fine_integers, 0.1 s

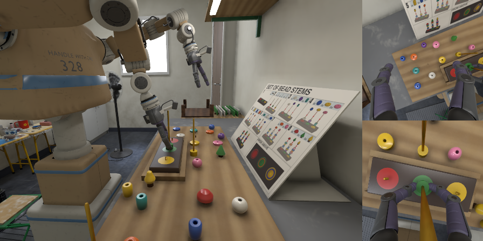R 382 -10 64, 35 6 -93, 17 -99 0, 21, tips 0 -19 145, 0 18 147. L 518 218 268, 34 -12 -93, -34 -94 0, 126, tips 0 75 146, 0 -74 147. Base. Camera 465 -577 300, -6 97 -25, 100 6 -2
38199,-997,6352,-30523,-2550,-5610,2067,0,-1902,14537,0,1826,14671,51818,21816,26792,29837,-5282,5518,12610,0,7455,14602,0,-7407,14654,0,0,0

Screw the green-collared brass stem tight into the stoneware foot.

38142,-922,6407,-30669,-1574,-5695,612,0,-1453,14387,0,975,14371,51824,21807,26793,29835,-5283,5522,12610,0,7456,14601,0,-7410,14653,7,10,2
